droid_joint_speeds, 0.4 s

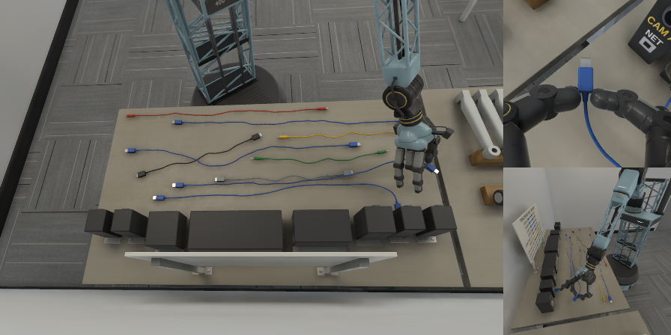R joints -20 61 -7 88 -4 -11 99, 950 224 92, 66 13 -74, 22 -97 3, 9, tips 0 -19 158, 30 94 177, 0 14 160, -30 94 176. Torso joints 569. Base. Camera 992 -383 976, -36 14 -92, 53 85 -7

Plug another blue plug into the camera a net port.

[-0.62, 0.27, -0.86, -0.27, 0.90, 0.44, 0.44, 1.00, 0.000, 0.000, 0.000, 0.000, 0.000, 0.000, 0.000, 0.000, 0.000, 0.000, 0.000, 0.000, 0.000, 0.000, 0.000, 0.000]
